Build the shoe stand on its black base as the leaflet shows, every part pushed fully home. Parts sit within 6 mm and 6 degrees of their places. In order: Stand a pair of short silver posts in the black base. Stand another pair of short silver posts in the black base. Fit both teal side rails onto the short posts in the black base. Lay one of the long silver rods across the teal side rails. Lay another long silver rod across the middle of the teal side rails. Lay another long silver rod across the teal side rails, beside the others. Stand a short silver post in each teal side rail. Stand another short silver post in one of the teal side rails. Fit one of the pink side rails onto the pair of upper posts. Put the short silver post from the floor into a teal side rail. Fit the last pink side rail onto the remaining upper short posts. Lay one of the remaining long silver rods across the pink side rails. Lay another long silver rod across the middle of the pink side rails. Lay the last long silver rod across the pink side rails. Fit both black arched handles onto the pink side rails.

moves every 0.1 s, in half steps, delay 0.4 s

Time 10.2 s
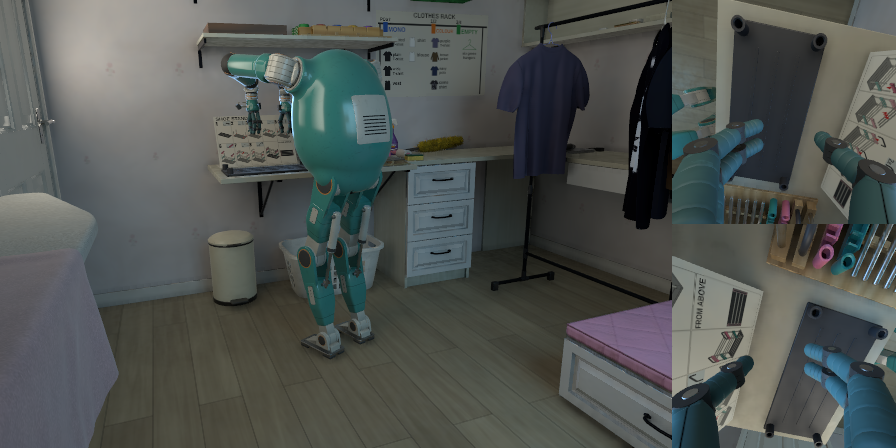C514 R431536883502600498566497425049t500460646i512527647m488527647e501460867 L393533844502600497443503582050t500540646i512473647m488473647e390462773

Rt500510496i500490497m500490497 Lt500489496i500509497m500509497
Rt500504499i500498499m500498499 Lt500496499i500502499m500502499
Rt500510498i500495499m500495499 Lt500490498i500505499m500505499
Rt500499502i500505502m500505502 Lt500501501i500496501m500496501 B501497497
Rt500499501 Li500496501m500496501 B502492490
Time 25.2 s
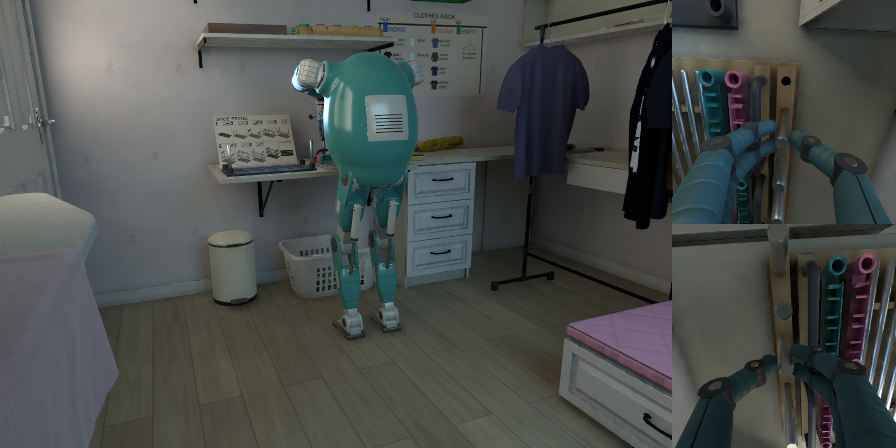C514 R530550936501600497535497407011t500486646i512514647m488513647e584468891 L479549917501600497465504594010t500513646i512485647m488487647e455477849

Lt500491496i500506497m500506498
Ri500488495 Lt500490496i500509497m500506498
R500498500m500490496 L500496500t500487495i500511496m500508497
R500486500t500513494i500489495 L498482501t500487494m500509496
R500470500t500512494m500491496 L498464501t500488495
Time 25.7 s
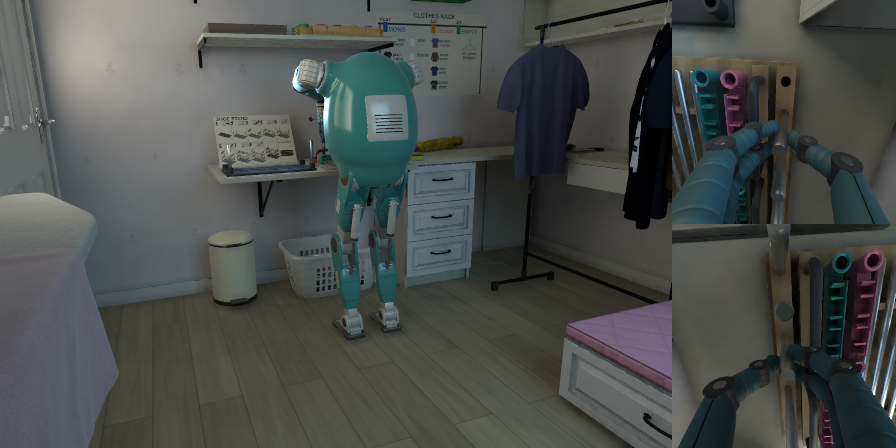C514 R530551936501600497535497407004t500489645i512511646m488510646e584469891 L479550917501600497465503594005t500510645i512487647m488490646e456477849

R500450500t500512495e504466499 L494446496t500489495m500508497
R497434499500502500500 L483438489t500490496i500510496m500507498
R492420495500506500500 L459448475m500506498
R485414488500510500500 L436462460t500491496
R476418481500514500500 L417476450i500509497
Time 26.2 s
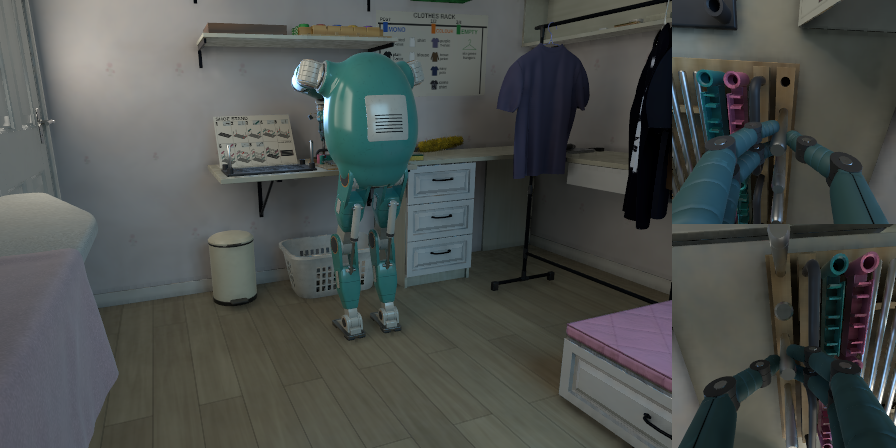C514 R530547936501600497535497407004t500489645i512511646m488510646e585465891 L478545917501600497465503594004t500510645i512487647m488490646e453473849

R464426473498514501500 L411486443t500492497i500508497m500505498
R451440465498514501500 L408496440
R442456458500514500500 L406500441t500493497m500504498
R433474450500514500500 L406500443e428484439
R427488448498514501500t500511495i500490496m500492497 L406500443t500493497i500507497
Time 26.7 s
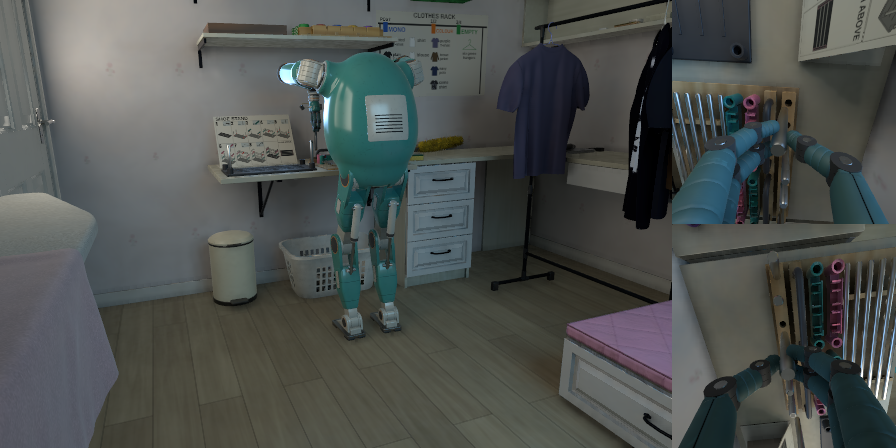C514 R526525933501600497527497404004t500489645i512511646m488510646e584453889 L463533908501600497465503594004t500510645i512487647m488490646e430464840

R427500446498514501500 L406500443t500494497m500504499
R427510446500514500500 L406502441
R427516446500514500500 L406500441t500493497i500508497
R429520445498514501500 L408500440t500492497m500505498
R429522447498514501500e442504487 L408500442
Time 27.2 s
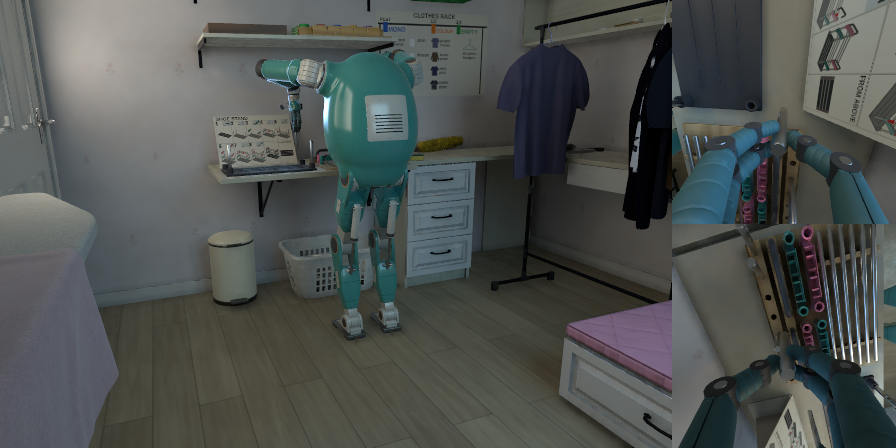C514 R509517920501600497514497401004t500489645i512511646m488510646e574448887 L437533891501600497465503594005t500510645i512487647m488490646e410461822

R427524448501514502500 L406500443
R427524448501514502500 L406500441
R429526447500514500500 L406502441
R429524447500514500500 L406500443499500503500e482490445
R429524447498514501500 L408500442e486492450
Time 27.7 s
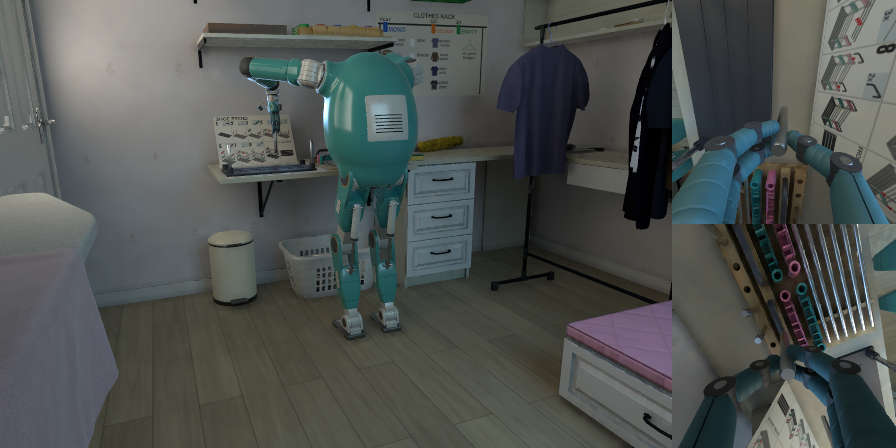C514 R490522905501600496501496400004t500489645i512511646m488510646e558449884 L412533876502600497465503594005t500510645i512487647m488490646e399460803

R430524449499514503500 L408500440e488496451
R430522449501516502500 L406498441
R431528447500516500500 L408504440
R433532450500514500500 L410506442t500493497m500504498
R444534459500508500500 L417510448
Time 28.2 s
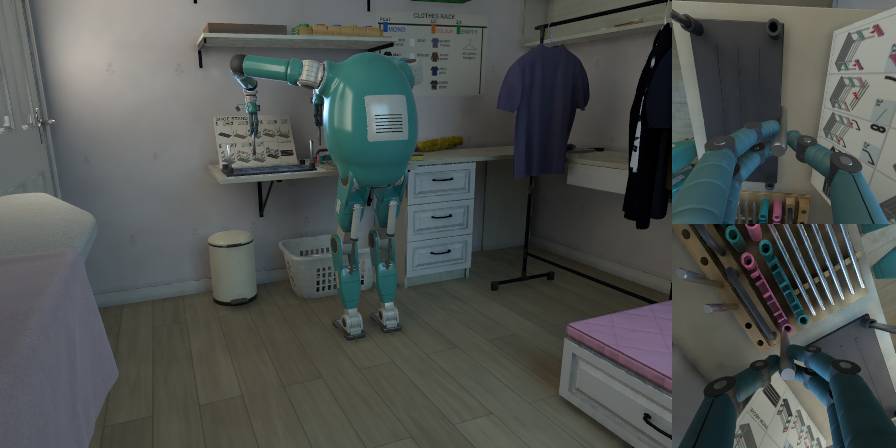C514 R470528891500600496487496401004t500489645i512511646m488510646e541454878 L387534860501600497465503594005t500510645i512487647m488490646e394458788

R458534468500504500500 L430518455
R477530483 L459524475
R492522495501502502500 L481522490t500492497
R497512499 L497514499
Li500509497
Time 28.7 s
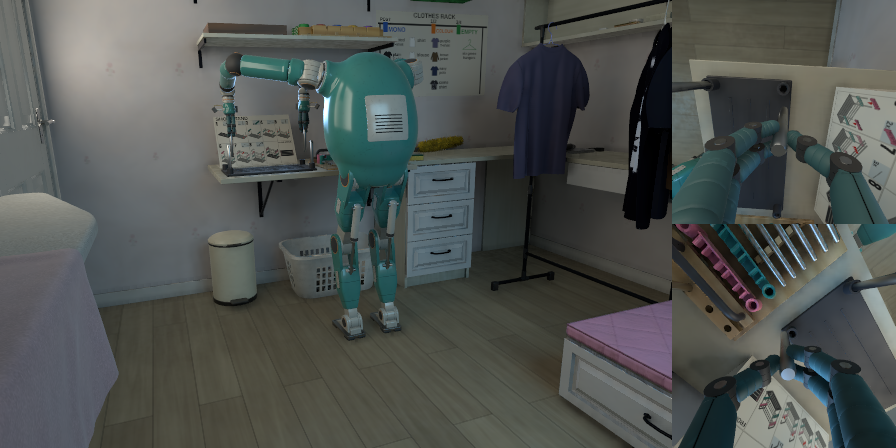C514 R453537878500600497476497403004t500489645i512511646m488510646e525463866 L363536844501600497465503594005t500510645i512487647m488490646e392460780

R500500500
hold
L500500500
hold
hold
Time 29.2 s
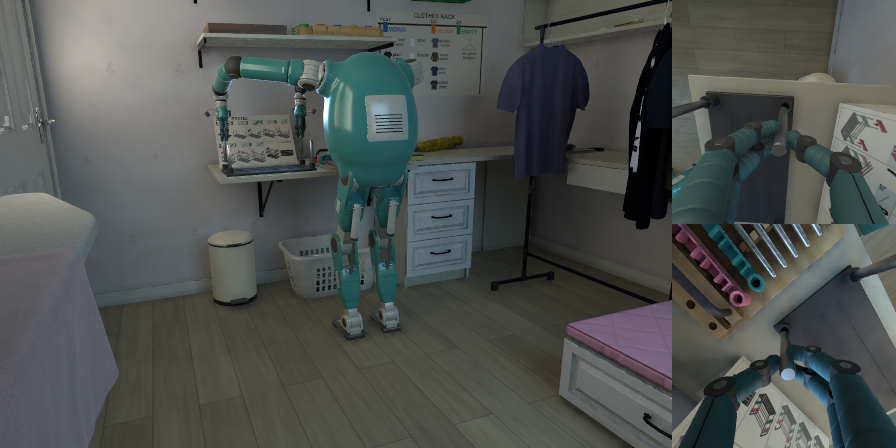C514 R451540876499600497475497403004t500489645i512511646m488510646e524465865 L359539842501600497465503594005t500510645i512487647m488490646e392461780

R502502499499500498500 L498504501t500493497i500508497m500504499
R503504497 L494506502
R503504497 L494508502m500503499
R503504497502500499500 L494508502t500494497
R501512497 L496514501
R500520500 L500518500i500507497
R500526500 L500518500497500499500t500493497
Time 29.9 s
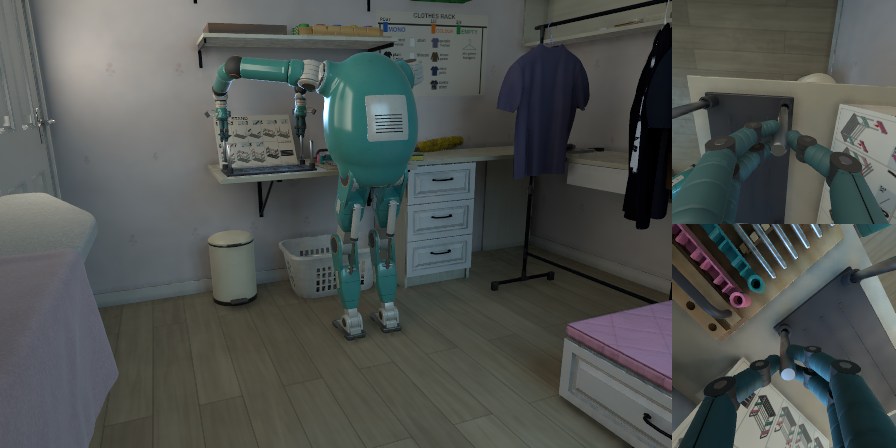C514 R452541876500600496475497403004t500489645i512511646m488510646e524465865 L358540842501600497465503594005t500510645i512487647m488490646e392462781

R500526500 L500514500t500492497i500508497m500504499
R500528500 L500512500500500500500i500509496m500505498
R500532500 L499516498t500491496
R500528500 L500520500
R500522500499500498500 L500520500i500510496m500505498
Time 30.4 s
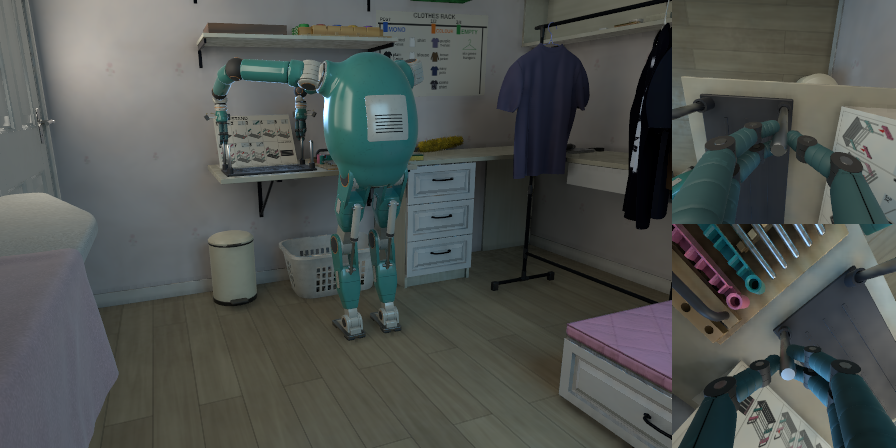C514 R452545876500600497475497403004t500489645i512511646m488510646e523468865 L358544843502600496465504593005t500510645i512487647m488490646e392464783

Lt500490496i500511496m500506498
Lt500489495i500512496m500507497
Ri500489495m500491496
hold
Lt500486494i500514495m500509497
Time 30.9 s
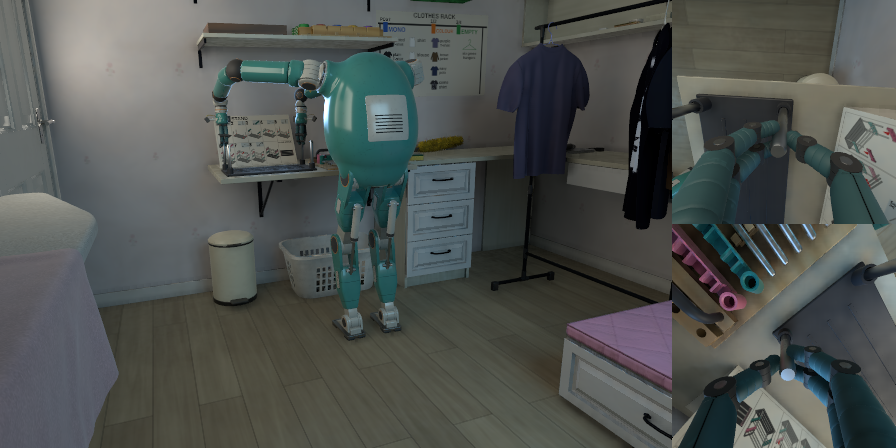C514 R452550876500600497475497403004t500489645i512511646m488510646e522471864 L358546843501600496465504593004t500510645i512487646m488490646e392465783

Rt500512494i500488495 L499508498t500482491i500517493m500512495
Rt500513494m500490496 L499512498t500481490i500518492m500513494
L497516499
L498520501
L500522500
L502522499m500512495
L500518500
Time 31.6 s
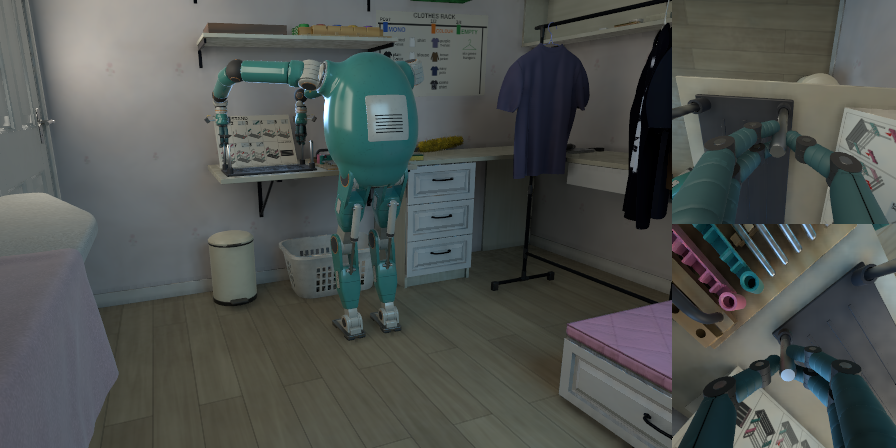C514 R452550876500600497475497403003t500489644i512510646m488509646e522471864 L358547843501600496465504593003t500509644i512487646m488491646e392466783

L500516500
hold
hold
R500506500t500510496i500490496m500493497 L499510498t500487494i500514495m500509497
R500502500t500503499i500497499m500497499 L499506498t500495498i500505498m500503499
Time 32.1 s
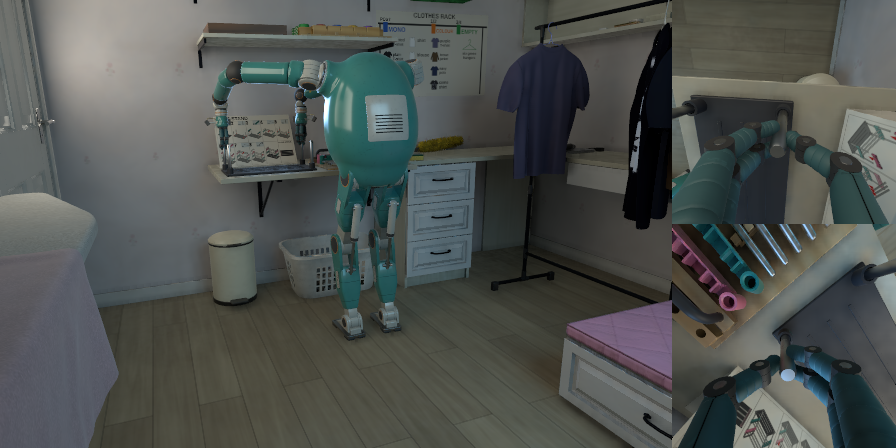C514 R452550876500600497475497403003t500489644i512511646m488509646e522471864 L358550843501600497465504593002t500509644i512487646m488491645e392467784

R500498500t500499500i500501500m500501500 L500500500t500501500i500499500m500499500
R502496499t500498500i500502500m500502500 L500494500t500502500i500498500m500498500
R502490499t500497500i500503500m500503500 L500484500t500503500i500497500m500497500
R502482499t500496500i500504500m500504500 L500468500t500504500i500496500m500496500
R500468500t500487500i500513500m500514500 L503446501t500515500i500488500m500486500
R500458500t500480500i500520500m500524500 L510434505500498500500t500522501i500480500m500477500e503464490
R504458500t500474500i500525500m500527500 L534444511500492500500t500527500i500475500m500473500
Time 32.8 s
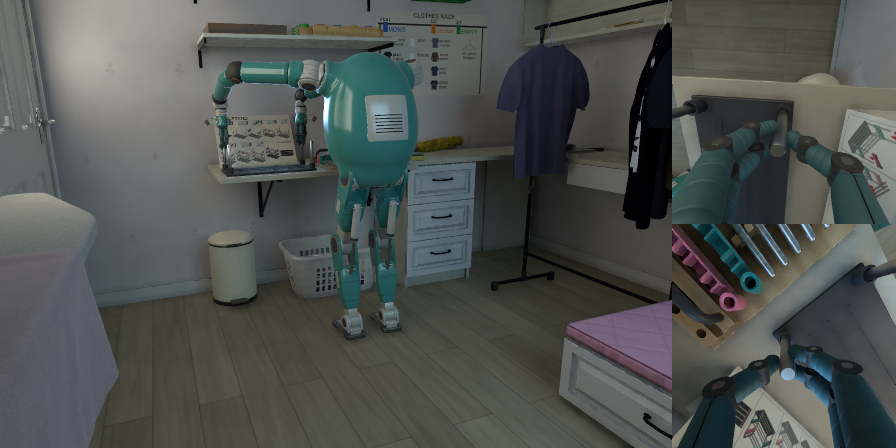C514 R452550876501600497475497403008t500487645i512513646m488511646e523470865 L358549843502600496465504593008t500511645i512485646m488489646e392466783

R510464505500502500500t500472500i500527500m500528500 L561460520500486500500t500527500i500473500m500472500
R521470509500506500500t500472500i500528500m500527500 L583474529500478500500t500528500i500472500m500472500
R533480515500508500500t500477500i500524500m500523500 L598488534500472500500t500525500i500477500m500476500
R546494521498514501500t500484500m500515500 L603498536499470498500i500486500m500484500
R557502526500518500500 L605502536501468497500
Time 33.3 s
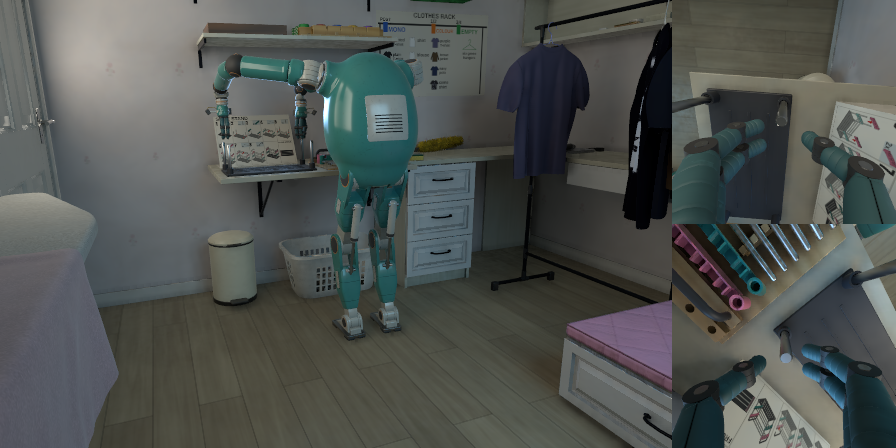C514 R453540876501600497475498403055t500464645i512535647m488536646e525463867 L363535844501600497461503592055t500536645i512463647m488465646e392458780

R564510530500520500500 L605506536502468499500t500503500
R564512530500520500500 L602506535500468500500e508492533
R564516530500520500500t500501500i500501500 L605506536499468498500
R564518530500520500500t500501500 L603504536502468499500
R564522530499520498500 L602508535500468500500t500499500
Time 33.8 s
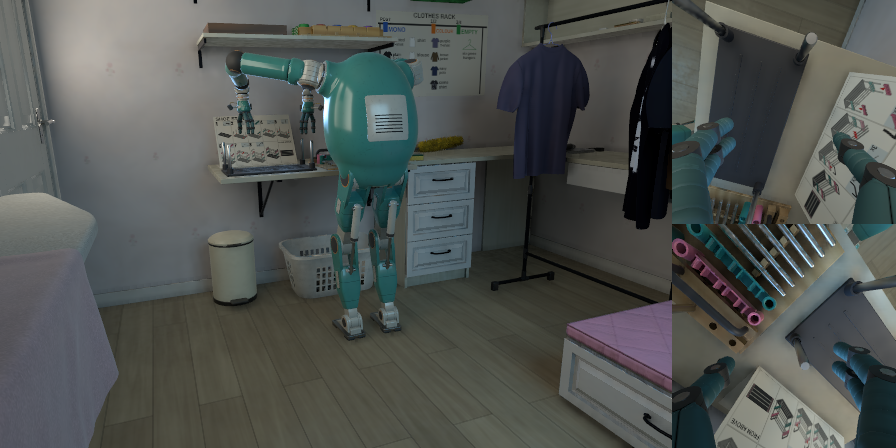C514 R464537881500600498463498407110t500435646i512562647m488563647e538456876 L389532854502600498438503579111t500564646i512436647m488437647e393456783

R562520528499520498500 L602506535499468498500
R562520528500522500500e547490517 L605506536501468497500
R564520530500522500500 L605504536502468499500
R564518530500520500500 L604504534500470500500
R564520530500520500500 L604506534500470500500e539500571
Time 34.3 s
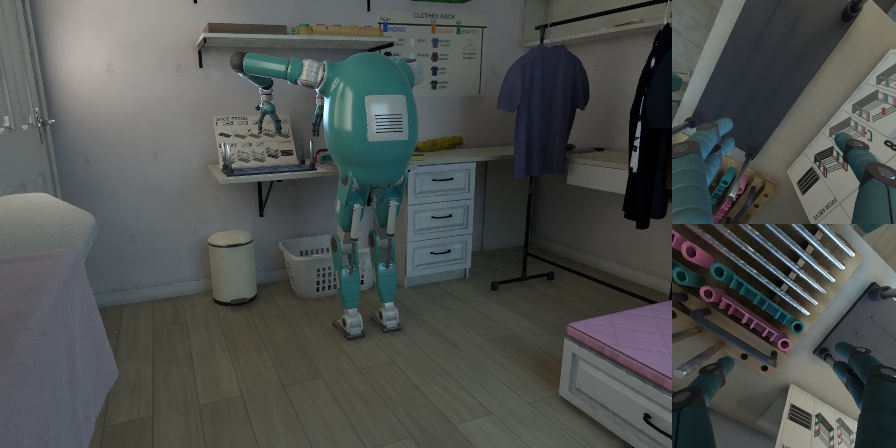C514 R482541889500600498446498416110t500436645i512563647m488563647e553454883 L417533863501600498418502557112t500565646i512436647m488437647e396456796

R564522530500520500500 L602506535500468500500e544498573
R562520530502520499500 L602504535500468500500e551502573
R564522528501520497500 L604506534500468500500e554506572
R562516530500520500500 L603502536502468499500e562504569
R564520528499520498500 L602512535499468498500e567508567
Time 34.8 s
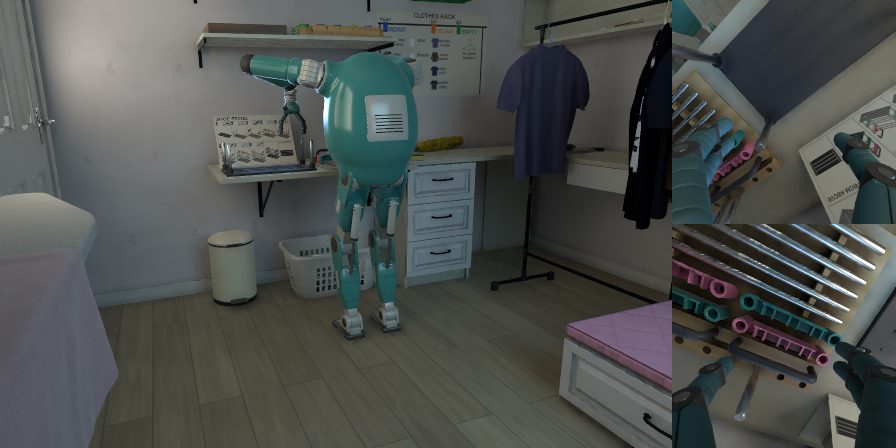C514 R499546897499600499431499428110t500436645i512563647m488563647e567452887 L446535872501600499405501531111t500564646i512436647m488437647e406456815

R564518530499522498500 L602514535500468500500
R564520530500522500500 L602520533500470500500
R564522530502520499500 L600528533500470500500
R561520526502518499500 L595540531502468499500
R557516526500518500500 L585554528502470499500
